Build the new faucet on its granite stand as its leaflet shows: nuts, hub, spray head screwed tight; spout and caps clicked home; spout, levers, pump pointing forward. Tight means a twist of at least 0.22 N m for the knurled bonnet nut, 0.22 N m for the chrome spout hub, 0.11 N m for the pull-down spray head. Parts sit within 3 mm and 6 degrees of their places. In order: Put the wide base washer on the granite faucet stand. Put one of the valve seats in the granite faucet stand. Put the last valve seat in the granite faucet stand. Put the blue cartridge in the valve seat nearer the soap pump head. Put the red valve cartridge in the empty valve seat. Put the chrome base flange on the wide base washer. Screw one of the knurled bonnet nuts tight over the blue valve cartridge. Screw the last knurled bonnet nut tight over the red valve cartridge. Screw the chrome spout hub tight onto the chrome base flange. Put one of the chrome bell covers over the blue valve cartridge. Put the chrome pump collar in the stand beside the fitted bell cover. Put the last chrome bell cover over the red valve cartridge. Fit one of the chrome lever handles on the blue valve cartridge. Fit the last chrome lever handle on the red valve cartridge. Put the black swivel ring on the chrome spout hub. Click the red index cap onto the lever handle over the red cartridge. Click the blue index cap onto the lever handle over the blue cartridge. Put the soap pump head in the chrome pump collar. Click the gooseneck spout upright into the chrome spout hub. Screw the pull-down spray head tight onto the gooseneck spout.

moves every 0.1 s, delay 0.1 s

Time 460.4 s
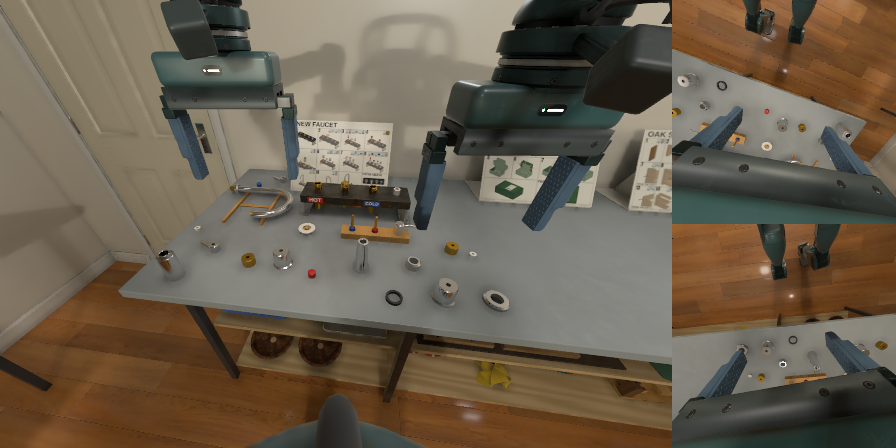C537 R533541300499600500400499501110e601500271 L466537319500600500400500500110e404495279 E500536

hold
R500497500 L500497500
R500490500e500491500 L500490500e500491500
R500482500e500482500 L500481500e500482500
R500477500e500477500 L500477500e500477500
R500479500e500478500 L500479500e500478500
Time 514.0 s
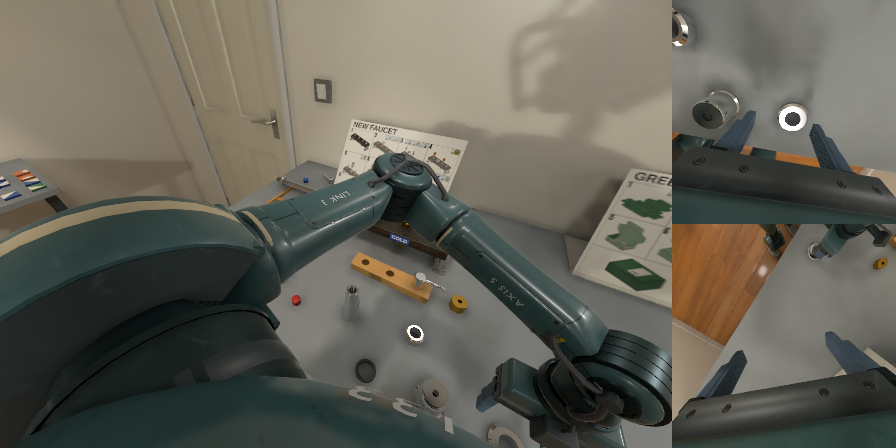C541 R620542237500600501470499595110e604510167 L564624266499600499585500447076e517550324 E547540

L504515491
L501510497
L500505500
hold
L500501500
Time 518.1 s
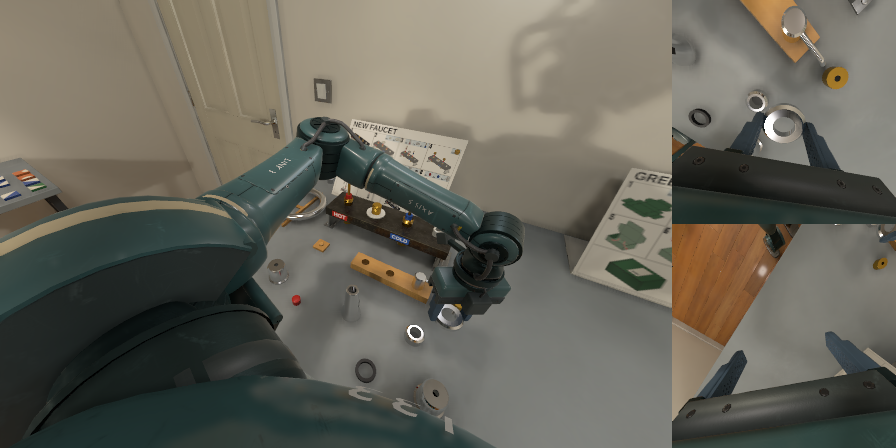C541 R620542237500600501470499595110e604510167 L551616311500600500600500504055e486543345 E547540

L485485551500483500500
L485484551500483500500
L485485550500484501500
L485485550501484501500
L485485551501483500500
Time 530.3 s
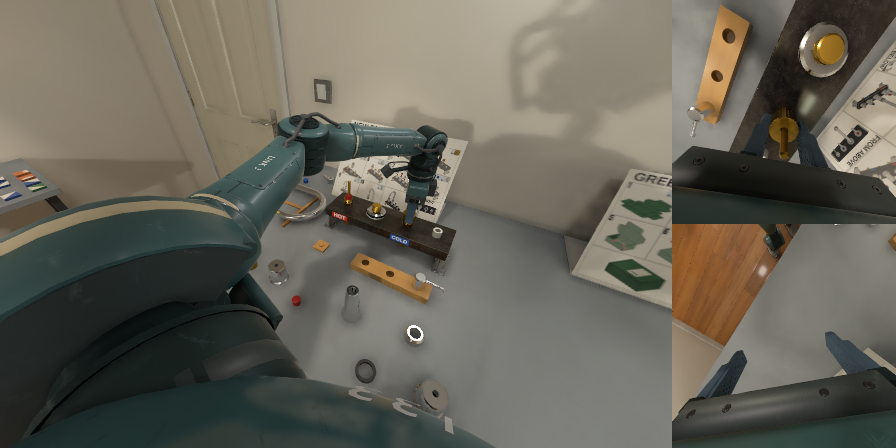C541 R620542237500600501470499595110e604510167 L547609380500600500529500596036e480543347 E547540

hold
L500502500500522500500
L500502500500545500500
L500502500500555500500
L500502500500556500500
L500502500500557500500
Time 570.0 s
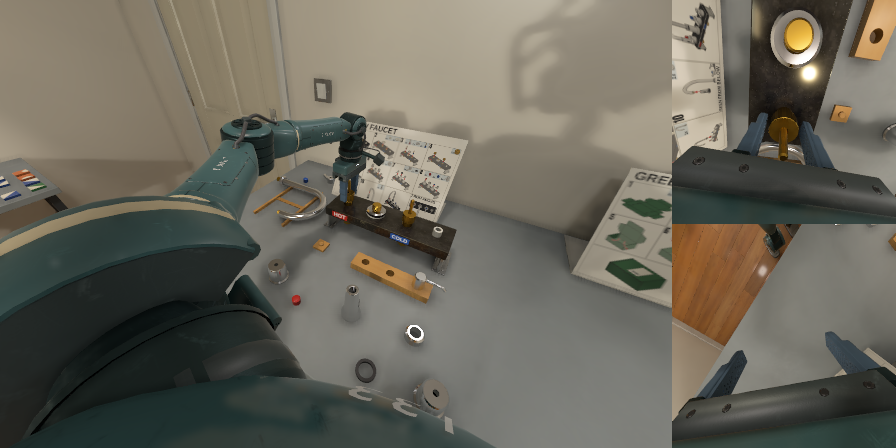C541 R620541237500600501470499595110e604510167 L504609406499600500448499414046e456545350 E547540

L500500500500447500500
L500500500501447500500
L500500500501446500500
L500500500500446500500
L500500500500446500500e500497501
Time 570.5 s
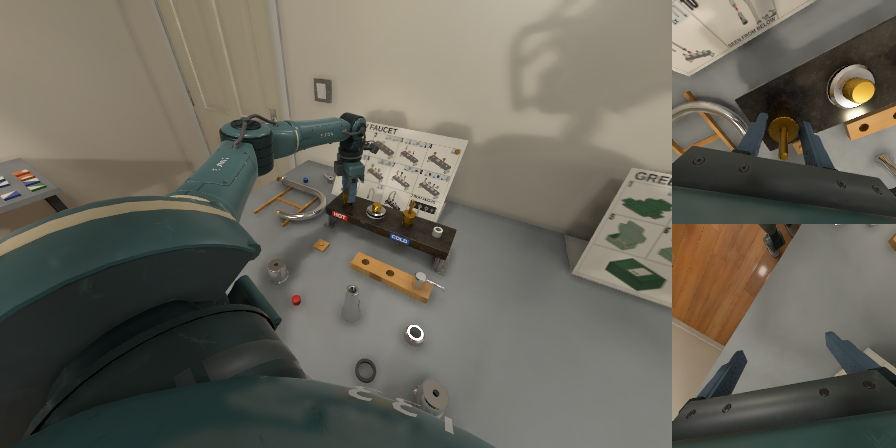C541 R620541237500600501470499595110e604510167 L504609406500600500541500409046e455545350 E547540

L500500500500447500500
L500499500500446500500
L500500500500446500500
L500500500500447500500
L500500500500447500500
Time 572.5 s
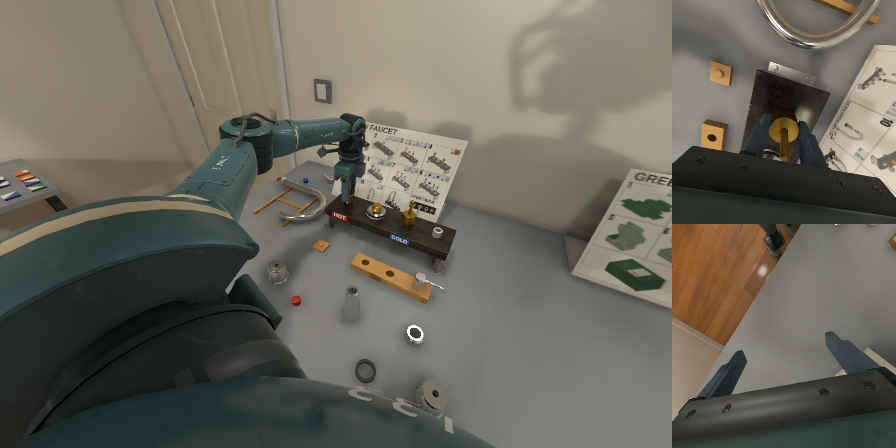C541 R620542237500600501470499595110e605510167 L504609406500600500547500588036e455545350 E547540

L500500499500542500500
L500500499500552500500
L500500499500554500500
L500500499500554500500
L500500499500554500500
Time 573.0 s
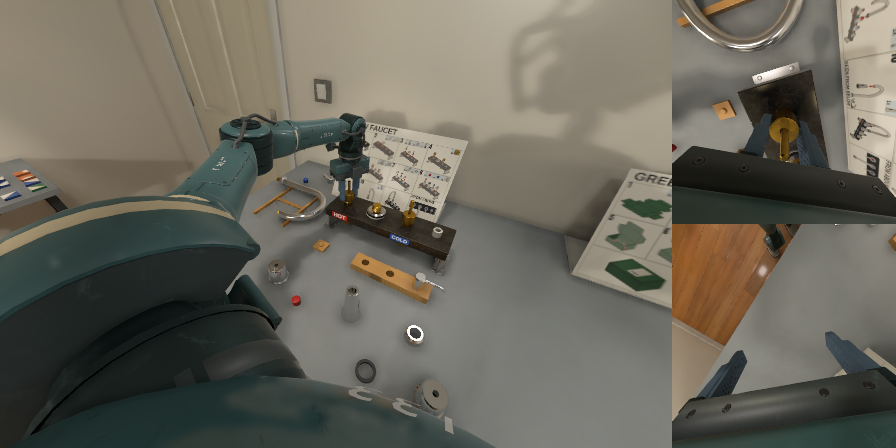C541 R620542237500600501470499595110e604510166 L504609406500600500592500539036e455545350 E547540

L500500499500555500500
L500500499500554500500
L500500499500554500500e500498501
L500500499500555500500
L500500499500555501500
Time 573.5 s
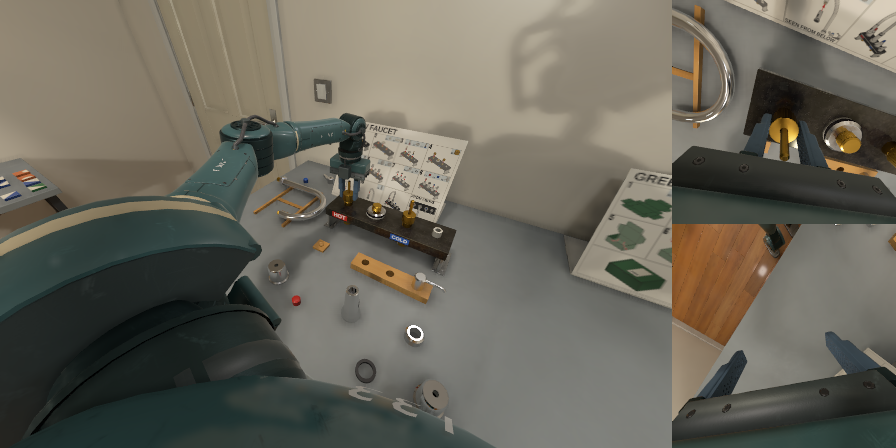C541 R620542237500600501470499595110e604510167 L504609406500600500584500446036e455545350 E547540

L499500499500554501500
L499499499500554500500
L499499499500555500500
L499499499500554500500
L499499499500555500500
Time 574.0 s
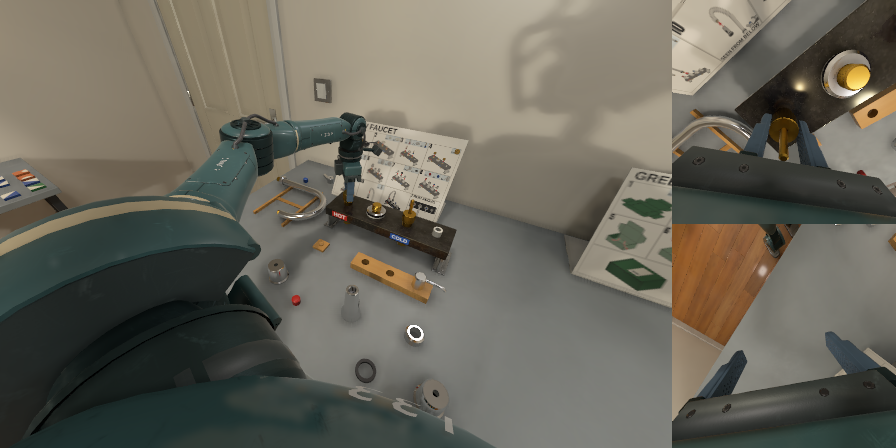C541 R620541237500600501470499595110e604510167 L504609406500600500503500400036e455545349 E547540

L499499499500554500500
L499499500500553500500
L499499500500554500500e501498501
L499499500500554500500
L500499500500554500500
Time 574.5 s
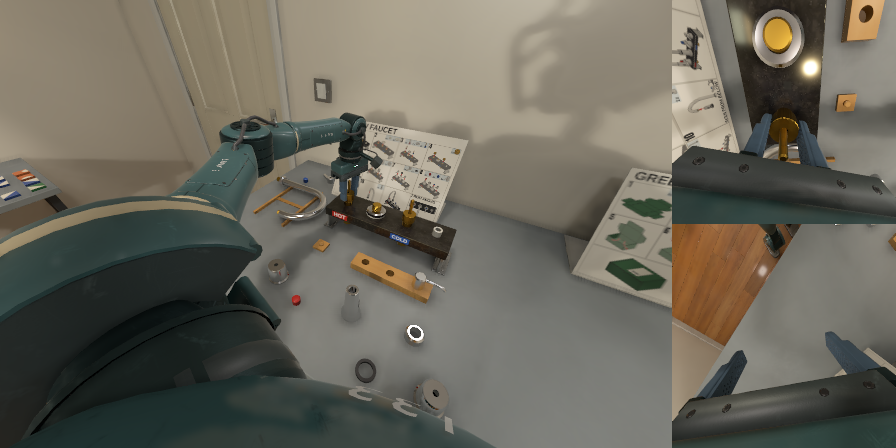C541 R620541237500600501470499595110e604510167 L504609406500600500419500442036e455546350 E547540

L500499500500553500500
L500499500500554500500
L500499500500550500500
L500499500500532500500
hold
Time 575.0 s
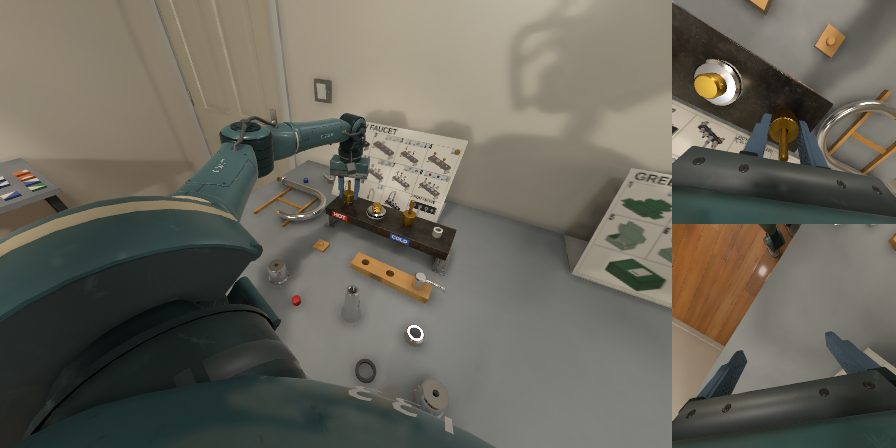C541 R620542237500600501470499595110e604510167 L504609406500600500406500533036e455546350 E547540

L500499500500502500500
hold
L500499500500500500510
hold
hold
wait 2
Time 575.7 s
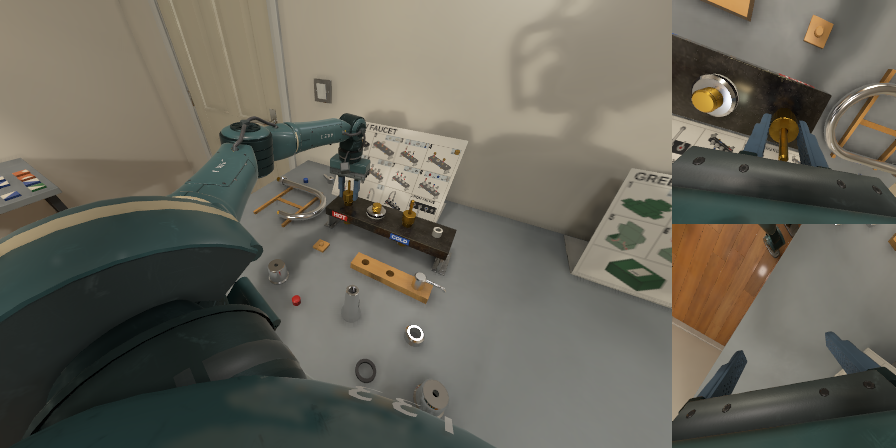C541 R620542237500600501470499595110e604510167 L504609406500600500410500543041e455546350 E547540

hold
L500500500500497500500
L500500500500479500500
L500500500500459500500
L500501499500448500500
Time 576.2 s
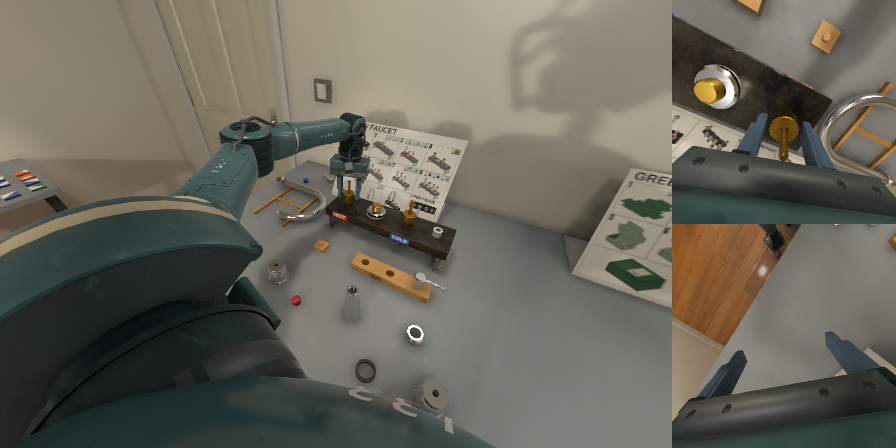C541 R620542237500600501470499595110e604510167 L504609406500600500403500524046e455546350 E547540

Re500501500 L500500499500447500500e501496500
L500500500500447500500
L500499500500446500500
L500500500500446500500
L500500500500446500500
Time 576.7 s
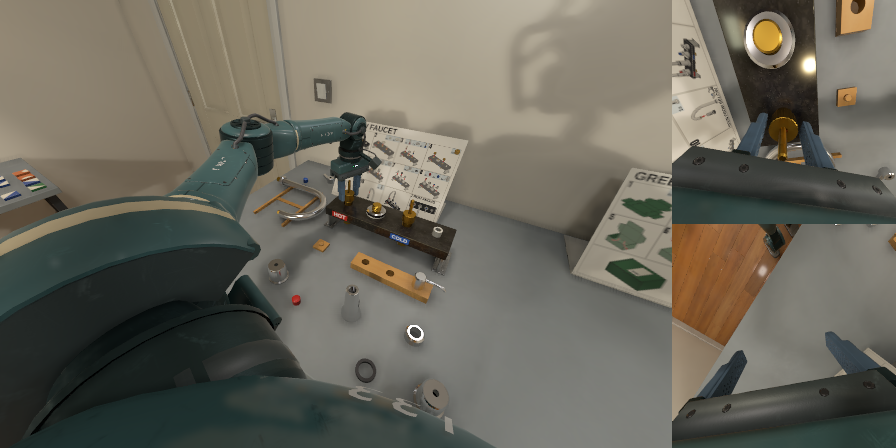C541 R620541237500600501470499595110e604510167 L504609406499600500425500434046e455545350 E547540

L500500500500446500500
L500500500500447500500
L500500500500446500500
L500500500500446500500
L500500500500446500500
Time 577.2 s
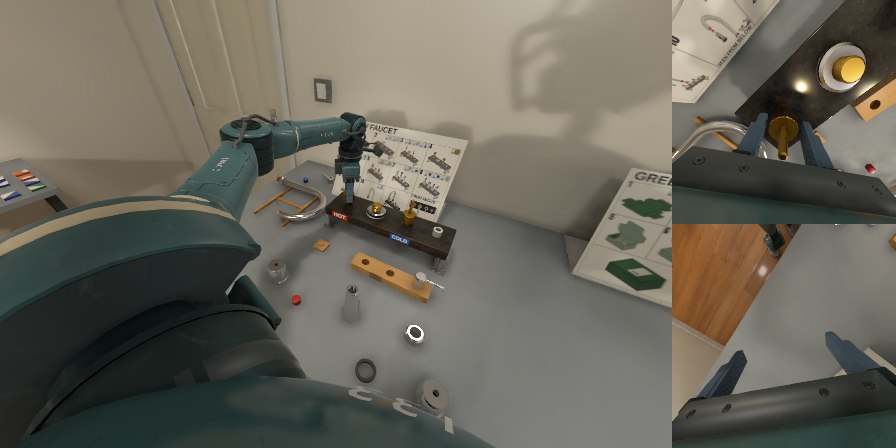C541 R620541237500600501470499595110e604510167 L504609406500600500513500401046e456546350 E547540

L500500500500447500500e500497501
L500500500500446500500
L500500500500447500500
L500501500500447500500
L500500500500446500500
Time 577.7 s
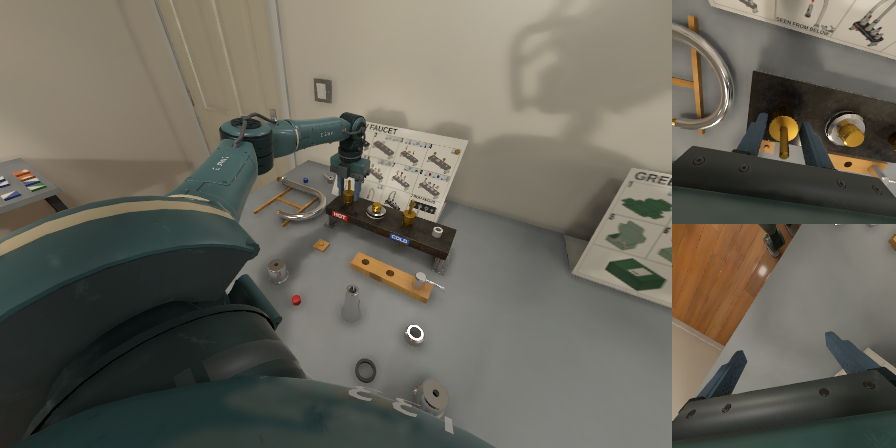C541 R620541237500600501470499595110e604510167 L504609406500600500589500455046e456545350 E547540

L500500500500446500500
L500500500500447501500
L500500500500446501500
L500500500500446500500e500497501
L500500500500446500500
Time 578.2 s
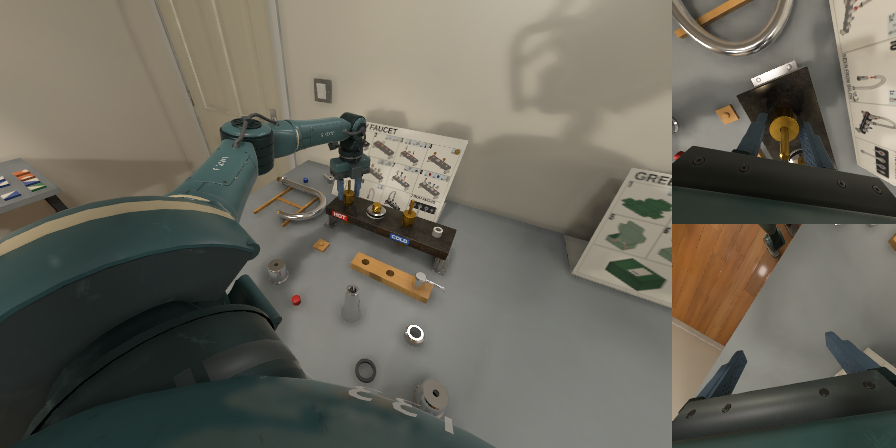C541 R620541237500600501470499595110e604510167 L504609406499600500588500548046e456545350 E547540

L500500500500450500500
L500500500500468500500
hold
L500500500500498500500
L500500500500500500492
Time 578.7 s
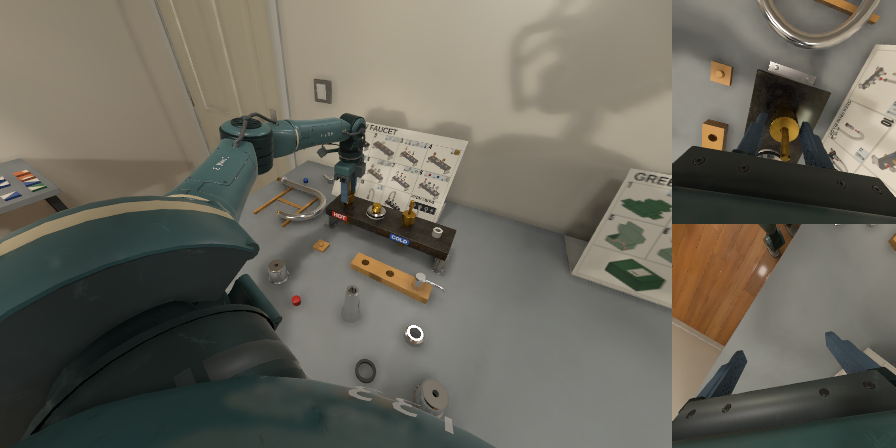C541 R620542237500600501470499595110e605510167 L504609406500600500547500588046e455545350 E547540

hold
L500500500500500500492
L500500500500500500492
hold
hold
L500500499500504500492
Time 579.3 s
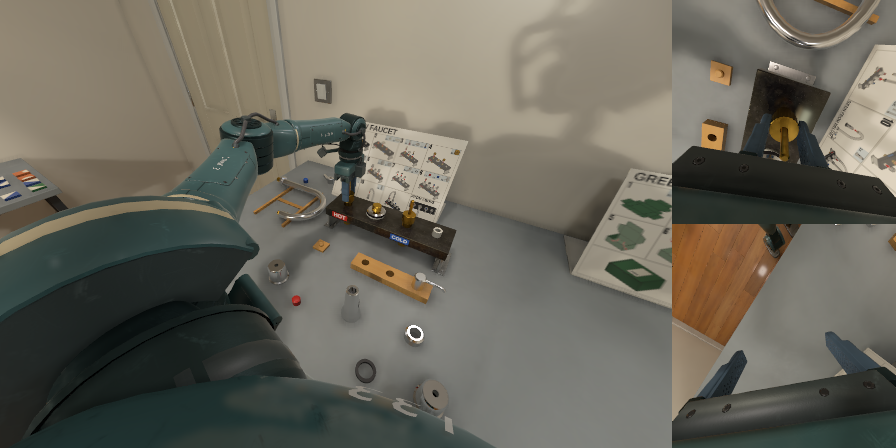C541 R620542237500600501470499595110e605510167 L504609406500600500547500588036e456545350 E547540

L500500499500522500500
L500500499500542500500
L500500499500552500500
L500500499500554500500
L500500499500554500500
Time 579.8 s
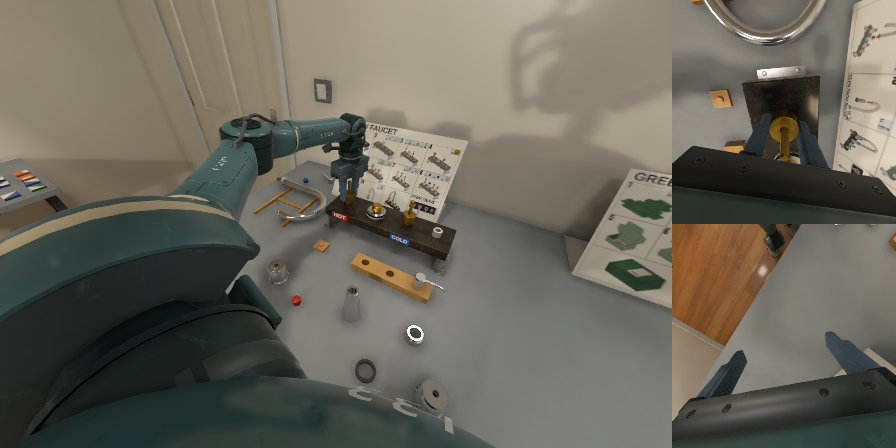C541 R620542237500600501470499595110e605510167 L504609406500600500583500556036e455545350 E547540

L500500499500554500500
L500500499500554500500
L500500499500555500500e500498501
L500500499500554500500
L500500499500554500500
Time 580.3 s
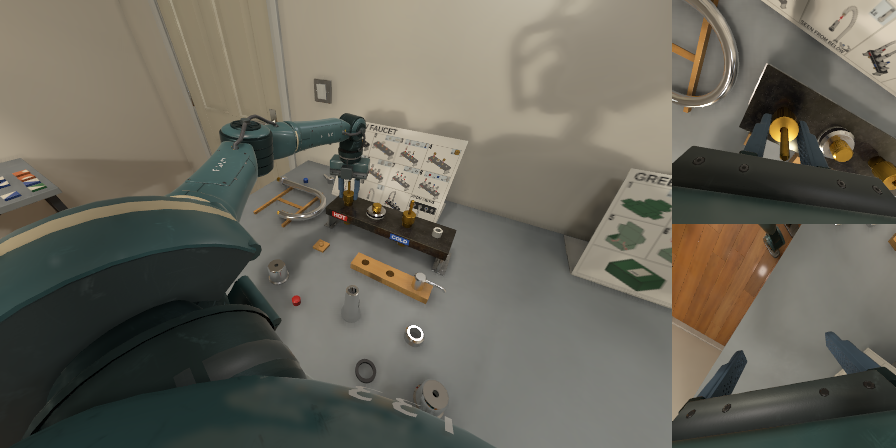C541 R620542237500600501470499595110e605510167 L504609406500600500593500463036e455545350 E547540

L500500499500554500500
L500499499500555500500
L500499499500554500500
L500499499500554500500
L500499499500555500500
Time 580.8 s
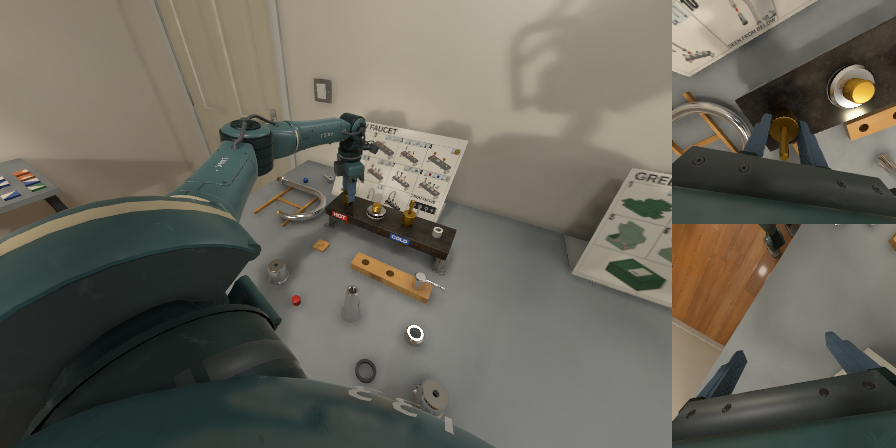C541 R620542237500600501470499595110e604510167 L504609406500600500522500403036e455546349 E547540

L500499499500555500500
L500499499500555500500
L500499499500554500500
L500499499500554500500e500496501
L500499499500554500500
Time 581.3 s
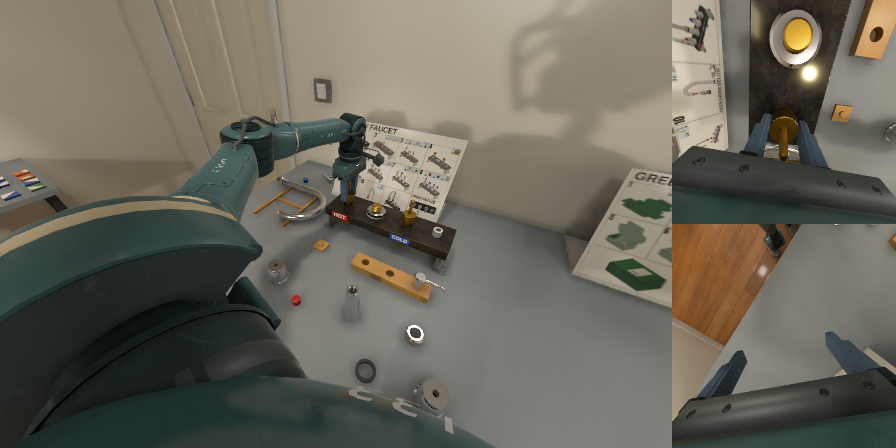C541 R620542237500600501470499595110e604510167 L504609406500600500431500427036e455546349 E547540

L500499499500554500500
L500499499500554500500
L500499499500554500500
L500499499500551500500
L500499499500533500500
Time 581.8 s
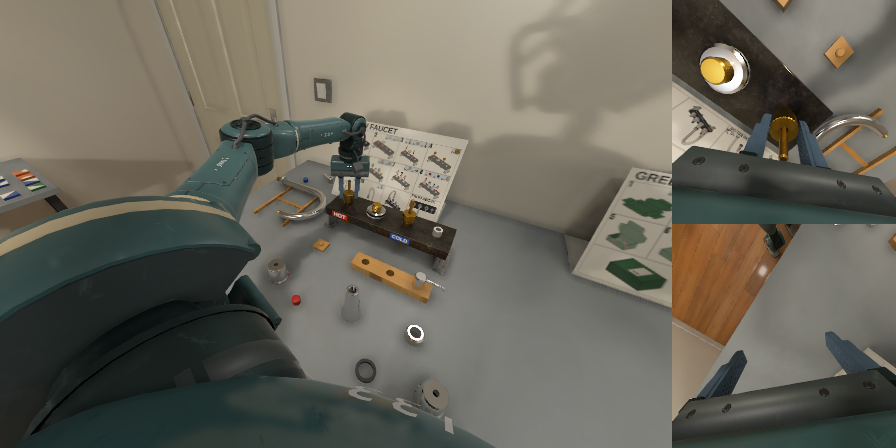C541 R620541237500600501470499595110e604510167 L504609406500600500401500515036e455546350 E547540

L500499499500513500500
hold
hold
L500499499500500500510
hold
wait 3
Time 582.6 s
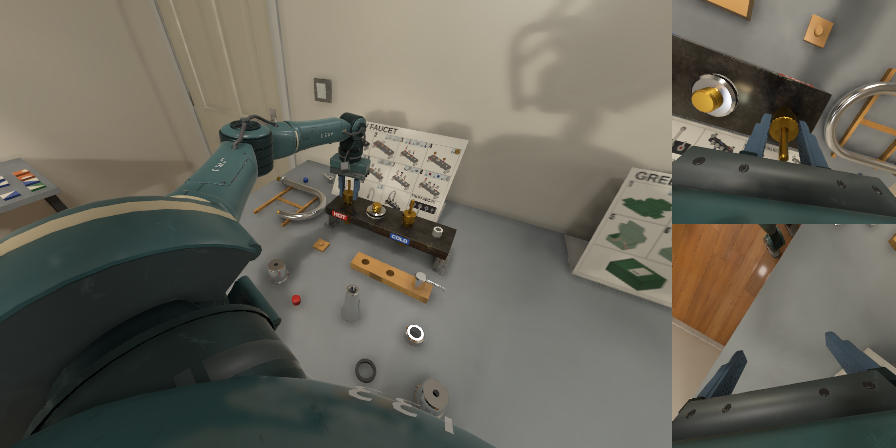C541 R620541237500600501470499595110e604510167 L504609406500600500410500543036e455546350 E547540

hold
hold
hold
L500500501500496500500
L500500500500478500500
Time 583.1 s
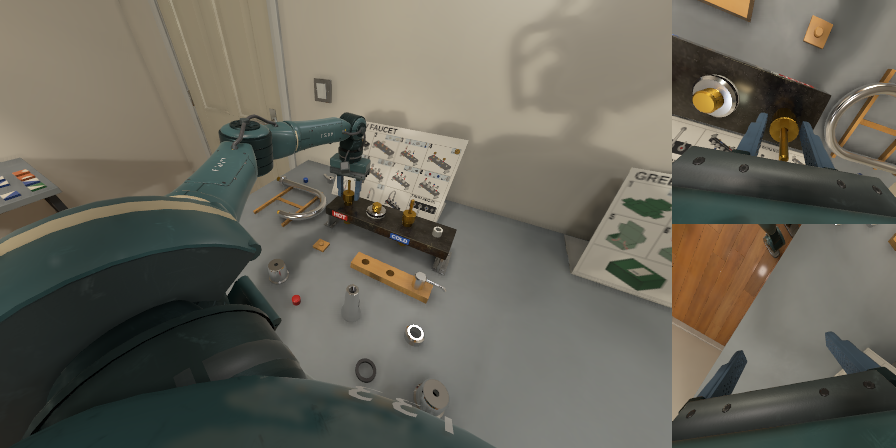C541 R620541237500600501470499595110e604510167 L504609406500600500410499543046e455546350 E547540

L500500500500459500500
L500500500500448500500
L500500500500446500500
L500500500500446500500
L500500500500446500500e501496501
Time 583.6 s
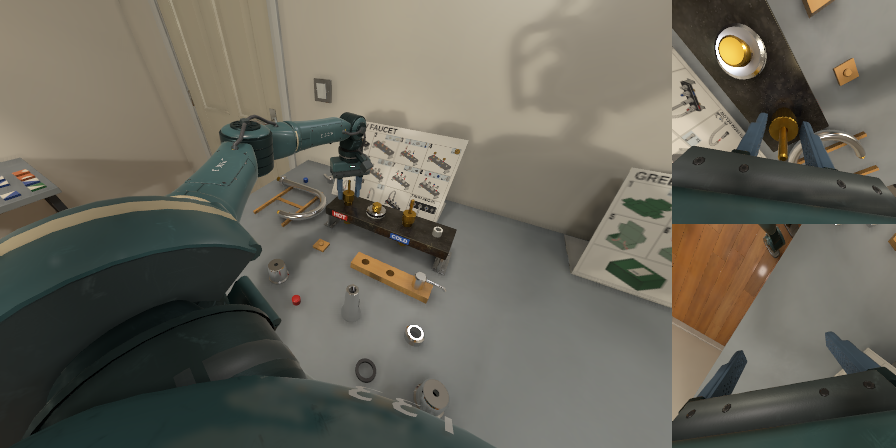C541 R620541237500600501470499595110e604510167 L504609406499600500406500466046e455546350 E547540

L500500500500446500500
L500499500500446500500
L500500500500446500500
L500500500500446500500
L500500500500446500500
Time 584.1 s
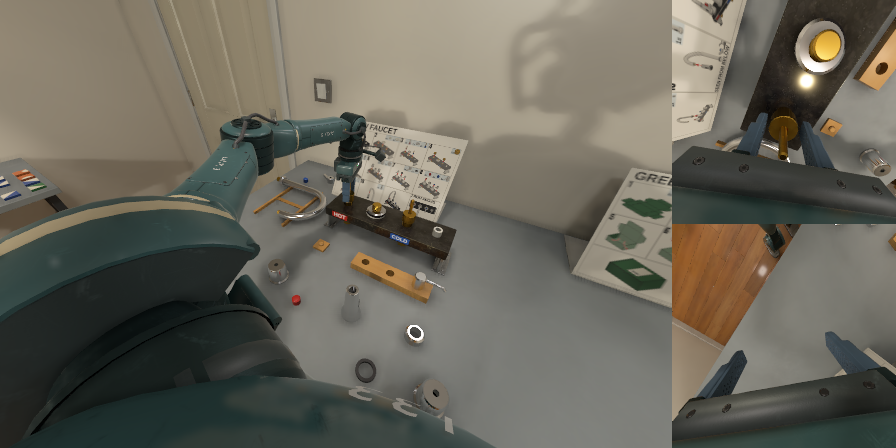C541 R620541237500600501470499595110e604510167 L504609406499600500475500403046e456545350 E547540

L500500500500446500500
L500500500500446500500
L500500500500446500500
L500500500500446500500
L500500500501446500500
